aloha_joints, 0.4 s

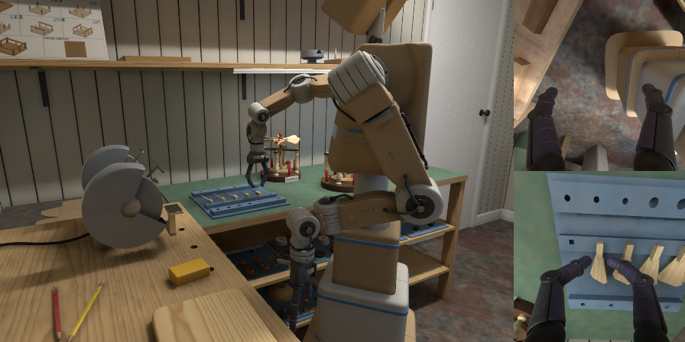R joints 90 15 -126 57 -58 18 88, 483 -262 853, -1 0 -100, 64 77 0, 23, tips 0 -20 146, 0 20 147. L joints -34 -8 0 115 32 -78 54, 130 291 704, 0 0 -100, 0 -100 0, 126, tips 0 75 146, 0 -74 147. Torso joints 557. Base. Camera -75 1039 1263, 38 -89 -24, -92 -39 -1
[-0.591, -0.133, 0.003, 2.001, 0.558, -1.364, 0.944, 1.00, 0.000, 0.075, 0.146, 0.000, -0.074, 0.147, 1.563, 0.255, -2.204, 0.996, -1.008, 0.316, 1.532, 0.18, 0.000, -0.020, 0.146, 0.000, 0.020, 0.147, 0.557, 0.000, 0.000, 0.000]

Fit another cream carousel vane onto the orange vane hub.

[-0.591, -0.133, 0.004, 2.000, 0.558, -1.364, 0.944, 1.00, 0.000, 0.075, 0.146, 0.000, -0.074, 0.147, 1.553, 0.253, -2.206, 0.988, -0.998, 0.311, 1.533, 0.18, 0.000, -0.020, 0.146, 0.000, 0.020, 0.147, 0.557, 0.000, 0.000, 0.000]
